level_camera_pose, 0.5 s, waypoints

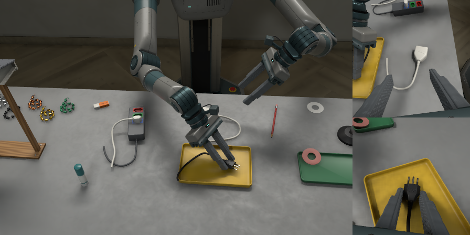R 110 954 706, 52 77 -39, -60 0 -80, 34. L 190 837 915, -64 77 -4, -6 0 100, 75. Camera 979, -5 72 69, 100 6 0
R528739427552577461440500420034 L547709479436577496494500600075

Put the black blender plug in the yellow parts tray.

R527739427551577461440500420000 L547709479436577497494500600075
